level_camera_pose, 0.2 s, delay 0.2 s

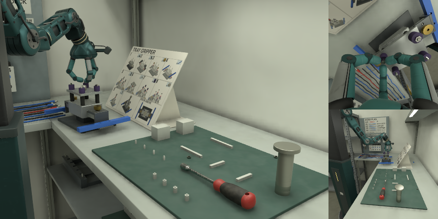R -299 213 1204, 1 100 0, -47 0 -88, 13, tips 0 -15 136, 13 7 136, -13 8 136. Base. Camera 361, 0 26 97, 100 0 0
R425553551501600500453500412013t500500500i500500500m500500500 B500500500

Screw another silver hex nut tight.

R425553551501600500453500412003t500507500i497498500m505497500
